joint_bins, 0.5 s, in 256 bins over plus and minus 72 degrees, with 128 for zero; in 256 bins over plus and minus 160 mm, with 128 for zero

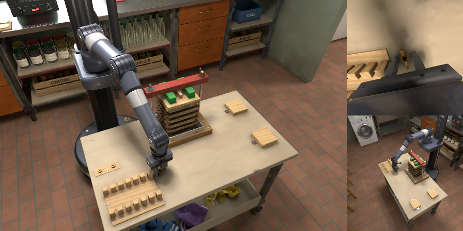R joints -9 91 30 0 59 2, 689 105 16, 0 0 -100, -13 99 0, 39. Torso joints 583. Base. Camera 1335 -140 1055, -64 31 -70, 42 91 1

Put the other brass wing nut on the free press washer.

128 128 128 128 128 128 0 128 128 128 128
